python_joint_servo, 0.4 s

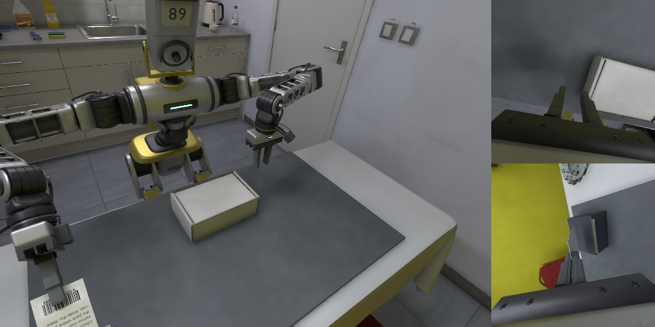R joints 102 81 -96 106 -111 49 -59, 546 -405 941, 78 2 -62, -62 -2 -78, 0. L joints 115 49 -100 121 108 -89 73, 356 166 907, 0 0 -100, 2 -100 0, 28. Torso joints 276. Base. Camera 890 -298 1412, -64 48 -59, 55 83 8
right.servo_j([1.782, 1.415, -1.669, 1.849, -1.930, 0.856, -1.026])
right.gripper.move(0.000)
left.servo_j([1.999, 0.847, -1.748, 2.118, 1.883, -1.551, 1.267])
left.gripper.move(0.028)
torso.move(0.276)
base.move(0.000, 0.000, 0.000)

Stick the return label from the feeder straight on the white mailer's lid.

right.servo_j([1.780, 1.434, -1.664, 1.865, -1.893, 0.830, -1.078])
left.servo_j([2.000, 0.847, -1.748, 2.119, 1.883, -1.551, 1.267])
